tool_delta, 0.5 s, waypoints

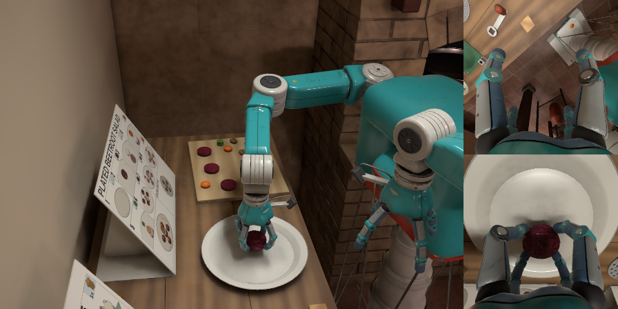R 61 785 828, 1 100 0, -62 1 -79, 53, tips 0 -33 123, 35 0 123, 0 33 123, -33 0 123. L 298 558 595, 0 100 0, -24 0 97, 126, tips 0 73 123, 73 0 123, 0 -73 123, -73 0 123. Base. Camera 835, 0 54 84, 100 0 0

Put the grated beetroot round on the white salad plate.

R499500502500499500486t500505499i494500498m500494499r506500499 L500500500500500500500 B500500500
